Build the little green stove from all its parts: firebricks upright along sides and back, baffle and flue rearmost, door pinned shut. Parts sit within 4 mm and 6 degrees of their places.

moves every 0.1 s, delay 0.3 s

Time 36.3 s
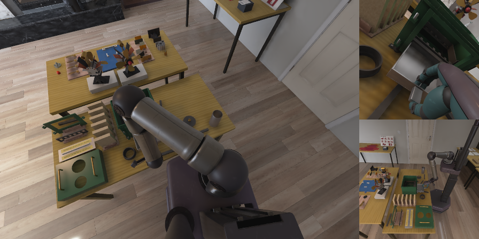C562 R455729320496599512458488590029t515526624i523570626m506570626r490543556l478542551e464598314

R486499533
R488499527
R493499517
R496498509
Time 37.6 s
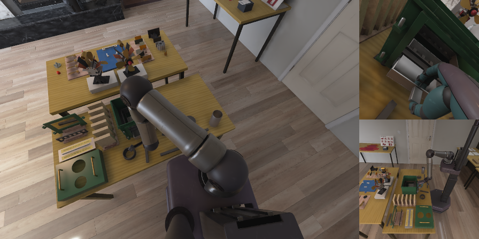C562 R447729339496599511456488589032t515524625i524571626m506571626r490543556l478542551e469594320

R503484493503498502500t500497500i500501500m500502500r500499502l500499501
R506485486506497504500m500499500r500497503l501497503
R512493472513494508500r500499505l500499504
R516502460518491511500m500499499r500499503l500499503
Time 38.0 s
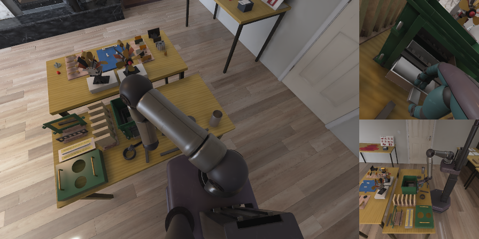C562 R447727339495599512456488589039t515521624i524575626m506575626r490543556l478542551e469593320

R518512455520490512500r500500502l500501504
R516518459518490512500r500501504l501499504
R511521474r500500504l501499504
R506521489507496505500
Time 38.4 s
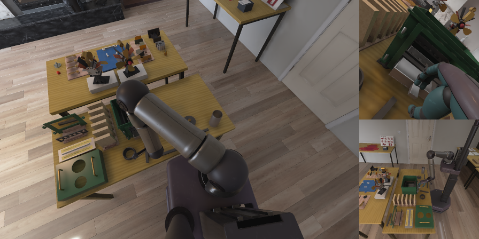C562 R451725329485595526451469582040t515519624i523574626m506574625r490541561l478540555e464601315

R499515504
R495508514r500499501
R491503522r500499501
R489500527
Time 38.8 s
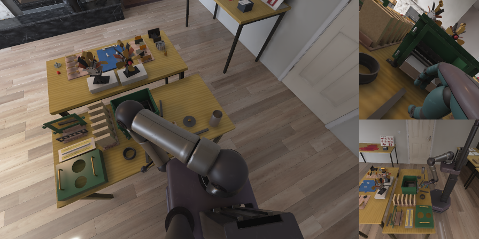C562 R453731324476591535449458575040t515519624i523574626m506574625r490541564l479539559e460614312

R488500530r500500501
R488499529
R490499524
R493499518m500502501
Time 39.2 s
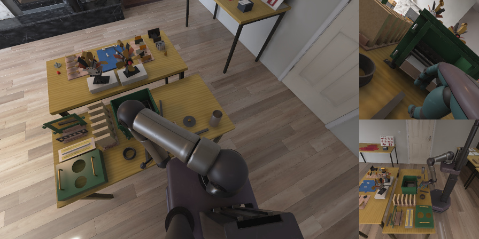C562 R449732332476590535449457574039t515519624i523574626m506573625r490540566l479539559e461614314

R495499513
R496499511
R498499508
hold
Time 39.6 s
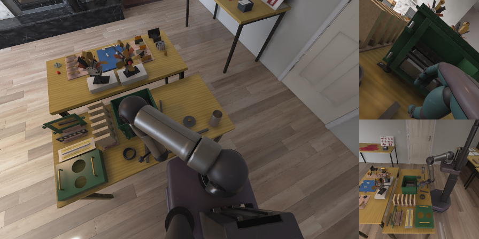C562 R446732338476590535449457575039t515519624i523574626m506573625r490540566l479539559e462613315

Rm501502501
hold
hold
hold
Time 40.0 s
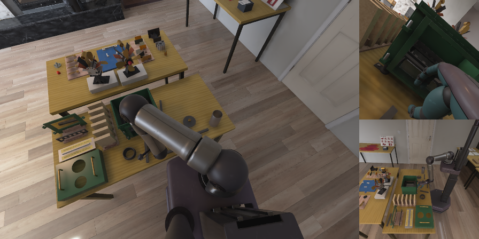C562 R446732340476590535449457575040t515519624i523574626m506574625r490540566l479539559e463612316

R504497491
R507493483m499499499
R509485475
R506476473
R498461476
